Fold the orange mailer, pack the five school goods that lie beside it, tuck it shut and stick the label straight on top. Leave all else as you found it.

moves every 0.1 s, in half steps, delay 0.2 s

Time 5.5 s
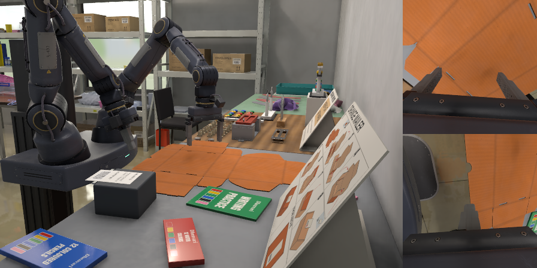C513 R443579526536593490589462474000e394464491 L503577543500600500412500452110e465480600

R510586515 L501568502500502500500
R506578517500502500500 L498538501
R500546513 L496518501
L496516501
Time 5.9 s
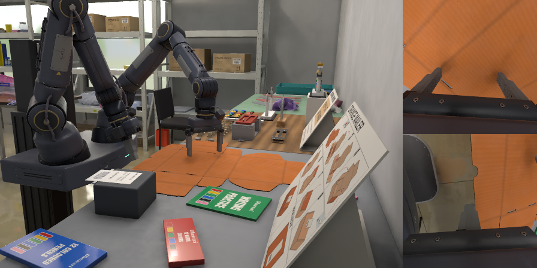C513 R444590528536593489589463475000e411467499 L503588543500600501412500452110e469484597

hold
L497506499
R500500500
hold
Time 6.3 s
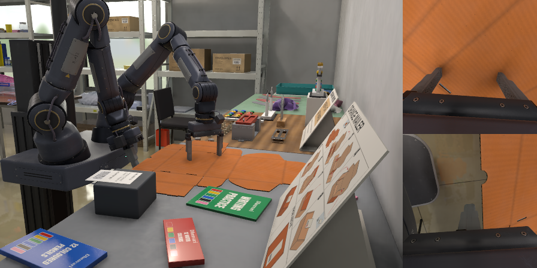C513 R445596530536593489589462474000e420471505 L503591543500600500412500452110e470485596

R502498499
R513494495
R522490492
R517486494
R506480498
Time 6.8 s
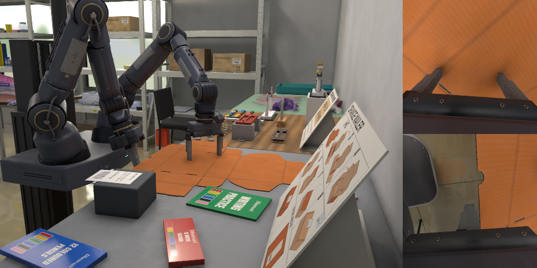C513 R447596529536593489589462474000e420470504 L503591543500600500412500452110e470485596

R504472499
R508466499
R514460497
R520456497
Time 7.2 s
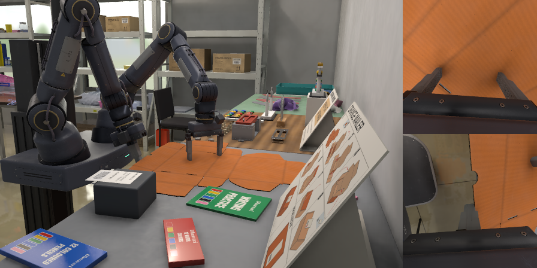C513 R448591528536593489589463474000e415469501 L503591543500600500412500452110e470485596

R528452494
R536454493
R545460489
R551466489
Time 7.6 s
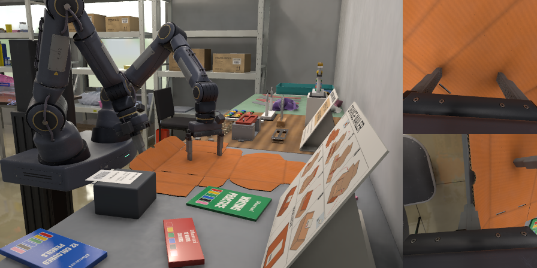C513 R452583527535593489589463474000e406466495 L503591542500600500412500452110e470485596

R551476489
R549484488
R549494488
R553500487
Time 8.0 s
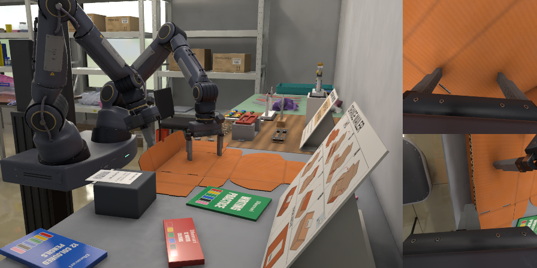C513 R462577524535593489589463474000e404466491 L503591542500600500412500452110e470485596

R549510488
R544516488
R535518491
R528518494
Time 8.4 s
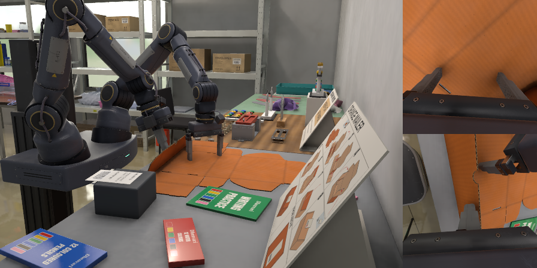C513 R472578521535593489589463474000e409468490 L503591542500600500412500452110e470485596

R516516496
R510510498
hold
R501502502
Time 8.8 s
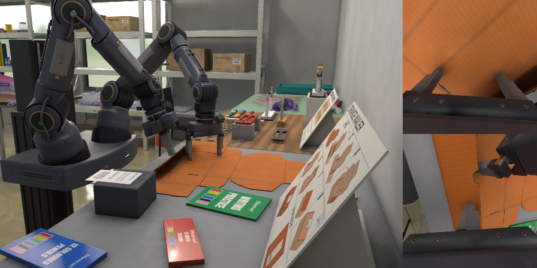C513 R476581520536593489589463474000e414470491 L503591542500600500412500452110e470485596

R487488505
R467476510
R450472515
R441480518
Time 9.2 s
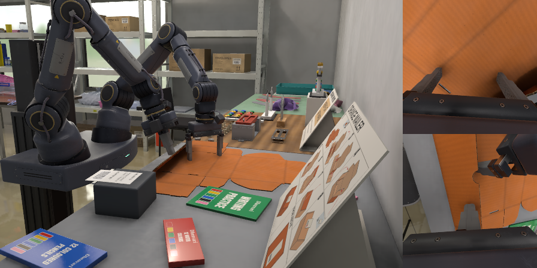C513 R475580520536593489589462474000e414470491 L503591542500600500412500452110e470485596

R439494519
R444504517
R464506511
hold
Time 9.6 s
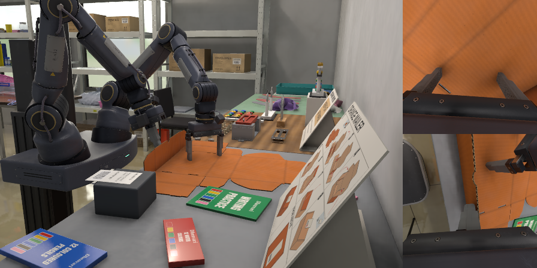C513 R463577524536593489589462474000e405467491 L503591542500600500412500452110e470485596

R496500501
hold
hold
hold
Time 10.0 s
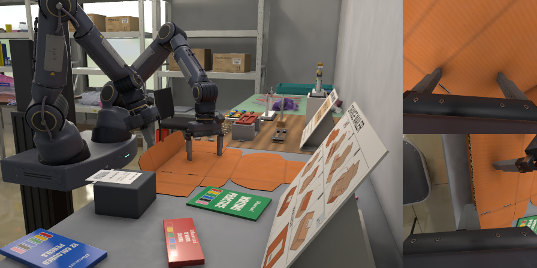C513 R460578525536593489589462474000e404466491 L503591542500600500412500452110e470485596

R498498501
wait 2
R468490471501500502500 L485468499497502499460
R443482440504504505500 L471434498497508499460
R454476430509516512500 L459424498492518496460
R486474435511526517500 L454440502490528495500
